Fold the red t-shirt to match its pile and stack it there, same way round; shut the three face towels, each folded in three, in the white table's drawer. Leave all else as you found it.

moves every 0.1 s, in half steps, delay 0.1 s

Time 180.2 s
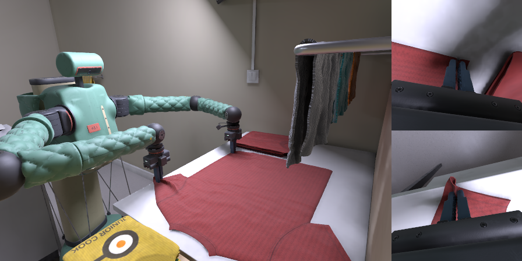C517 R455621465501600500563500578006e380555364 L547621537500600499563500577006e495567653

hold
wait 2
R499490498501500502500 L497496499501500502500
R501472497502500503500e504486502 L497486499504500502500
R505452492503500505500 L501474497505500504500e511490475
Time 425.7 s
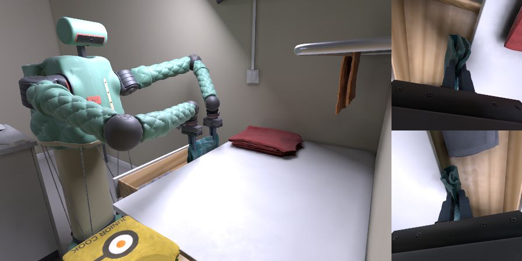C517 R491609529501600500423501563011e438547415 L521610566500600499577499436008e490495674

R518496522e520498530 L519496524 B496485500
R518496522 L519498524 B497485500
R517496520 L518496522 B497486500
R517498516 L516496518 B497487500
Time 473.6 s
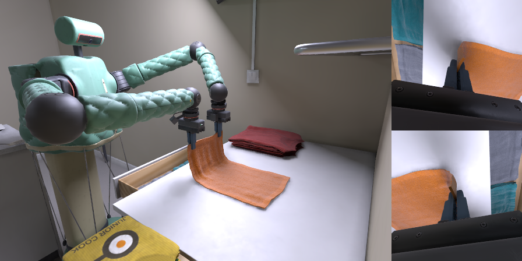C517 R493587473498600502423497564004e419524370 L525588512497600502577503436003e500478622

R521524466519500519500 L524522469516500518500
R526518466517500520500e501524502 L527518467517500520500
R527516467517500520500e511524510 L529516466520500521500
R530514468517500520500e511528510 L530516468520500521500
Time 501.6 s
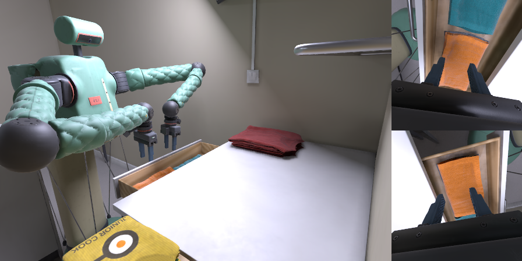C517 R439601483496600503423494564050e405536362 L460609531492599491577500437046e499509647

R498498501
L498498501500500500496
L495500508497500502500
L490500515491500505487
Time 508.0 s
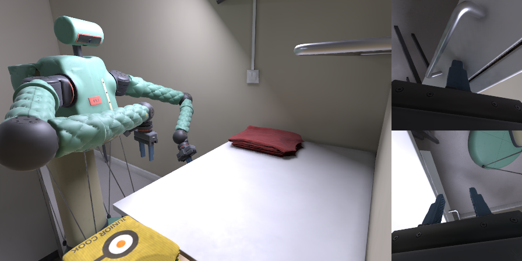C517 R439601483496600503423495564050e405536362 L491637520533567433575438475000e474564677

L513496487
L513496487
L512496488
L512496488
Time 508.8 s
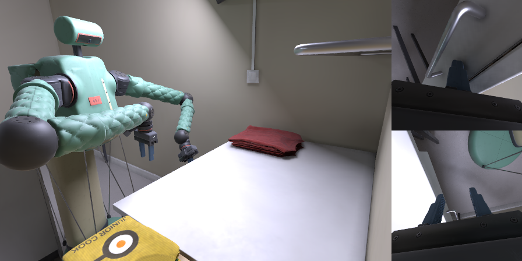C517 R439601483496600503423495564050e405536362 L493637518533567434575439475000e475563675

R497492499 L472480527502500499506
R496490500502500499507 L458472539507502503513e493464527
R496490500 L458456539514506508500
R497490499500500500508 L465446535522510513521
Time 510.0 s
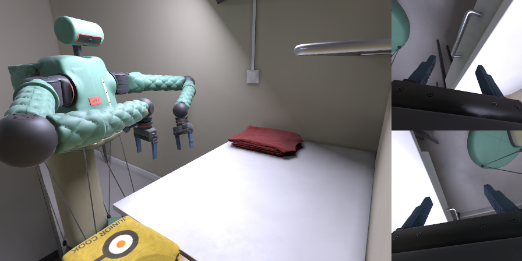C517 R440596483495600504423494564105e405534361 L480607535507592462579472446097e481527678

R497490499 L501442513522506510500
R497490499 L501454509517504509500
L500474504
R498496501
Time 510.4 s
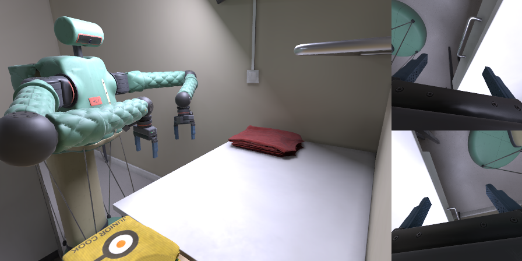C517 R440595483496600503423495564110e406533361 L480597538500597474579484440110e483521676

hold
hold
hold
hold
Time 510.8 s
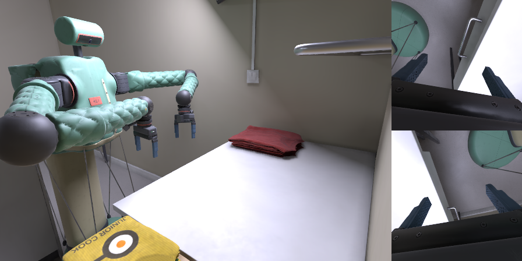C517 R440595483496600503423495564110e406533362 L481596538499597475579486440110e484520675

hold
hold
hold
hold
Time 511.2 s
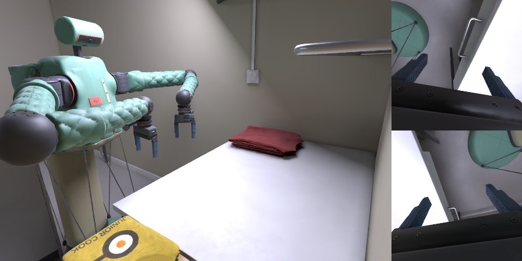C517 R440595483496600503423495564110e406533361 L481596538499597475579486440110e484520675

hold
hold
hold
hold
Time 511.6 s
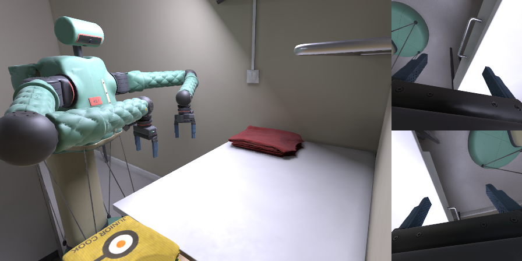C517 R440595483496600503423495564110e406533361 L481596538499597475579486440110e484520675

done
